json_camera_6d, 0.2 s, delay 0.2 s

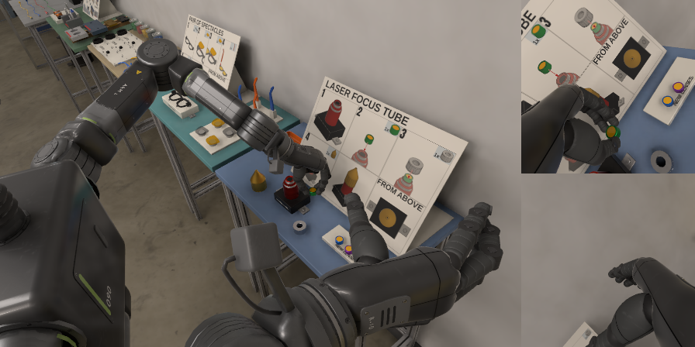R 150 36 357, 38 -52 76, 92 9 -39, 96, tips 15 -12 123, 21 106 124, 4 106 125, -13 107 122, -28 104 102. L 127 38 896, 15 73 66, -98 21 -1, 12, tips 15 -33 124, 24 -60 126, 6 -60 125, -10 -43 56, -22 -42 51. Base. Camera 756, -14 -74 -66
{"right": {"position": [0.150, 0.036, 0.357], "rotation": [-0.131, -0.847, -0.515, 0.917, 0.094, -0.387], "gripper": 0.096, "thumb": [0.015, -0.012, 0.123], "index": [0.021, 0.106, 0.124], "middle": [0.004, 0.106, 0.125], "ring": [-0.013, 0.107, 0.122], "little": [-0.028, 0.104, 0.102]}, "left": {"position": [0.127, 0.038, 0.896], "rotation": [0.148, 0.645, -0.750, -0.978, 0.210, -0.013], "gripper": 0.012, "thumb": [0.015, -0.033, 0.124], "index": [0.024, -0.060, 0.126], "middle": [0.006, -0.060, 0.125], "ring": [-0.010, -0.043, 0.056], "little": [-0.022, -0.042, 0.051]}, "base": [0.000, 0.000, 0.000]}

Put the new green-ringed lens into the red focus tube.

{"right": {"position": [0.149, 0.035, 0.358], "rotation": [-0.130, -0.847, -0.515, 0.917, 0.095, -0.388], "gripper": 0.096, "thumb": [0.015, -0.012, 0.123], "index": [0.021, 0.106, 0.124], "middle": [0.004, 0.106, 0.125], "ring": [-0.013, 0.107, 0.122], "little": [-0.028, 0.104, 0.102]}, "left": {"position": [0.080, -0.006, 0.948], "rotation": [0.000, 0.667, -0.745, -0.990, 0.105, 0.095], "gripper": 0.000, "thumb": [0.016, -0.045, 0.120], "index": [0.022, -0.052, 0.123], "middle": [0.006, -0.056, 0.124], "ring": [-0.010, -0.043, 0.056], "little": [-0.021, -0.041, 0.051]}, "base": [0.000, 0.000, 0.000]}
